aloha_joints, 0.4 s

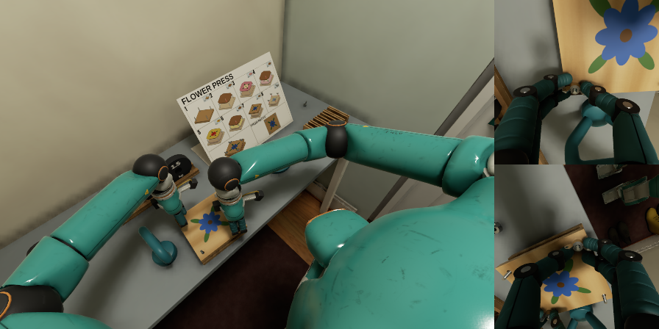R joints 76 13 -63 90 -114 100 103, 376 87 866, -1 1 -100, -95 30 1, 11, tips 0 -13 145, 12 17 147, -12 14 146. L joints 79 58 -75 95 -95 79 -129, 488 213 865, 1 0 -100, -100 5 -1, 11, tips 0 14 145, 12 -14 146, -12 -15 147. Torso joints 478. Base. Camera 99 184 1483, 55 -30 -78, -56 -83 -7
[1.382, 1.011, -1.313, 1.655, -1.660, 1.376, -2.248, 0.09, 0.000, 0.014, 0.145, 0.012, -0.014, 0.146, -0.012, -0.015, 0.147, 1.333, 0.219, -1.091, 1.566, -1.984, 1.737, 1.806, 0.09, 0.000, -0.013, 0.145, 0.012, 0.017, 0.147, -0.012, 0.014, 0.146, 0.478, 0.000, 0.000, 0.000]

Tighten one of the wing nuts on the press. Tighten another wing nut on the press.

[1.377, 1.020, -1.314, 1.664, -1.661, 1.373, -2.275, 0.14, 0.000, 0.021, 0.146, 0.012, -0.018, 0.146, -0.012, -0.016, 0.146, 1.329, 0.226, -1.088, 1.570, -1.990, 1.744, 1.832, 0.13, 0.000, -0.021, 0.146, 0.012, 0.014, 0.145, -0.012, 0.018, 0.146, 0.478, 0.000, 0.000, 0.000]
